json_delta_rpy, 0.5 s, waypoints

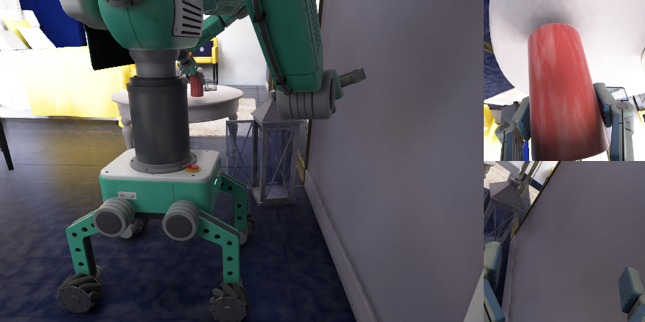R 429 -177 652, 32 95 -7, 87 -26 42, 116. L -51 735 544, 20 67 -71, -96 29 0, 63. Base. Camera 301 -839 741, -7 93 -37, 100 8 1

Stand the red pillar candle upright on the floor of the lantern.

{"right": {"position": {"x": 0.0, "y": -0.5, "z": -0.3}, "rotation": {"roll": 0.1, "pitch": -0.1, "yaw": 0.0}}, "left": {"position": {"x": 105.6, "y": -53.0, "z": 18.4}, "rotation": {"roll": 0.4, "pitch": 0.0, "yaw": -28.9}, "grip": 0.43}, "base": {"forward": 0.0, "left": -0.2, "turn_left": 0.0}}
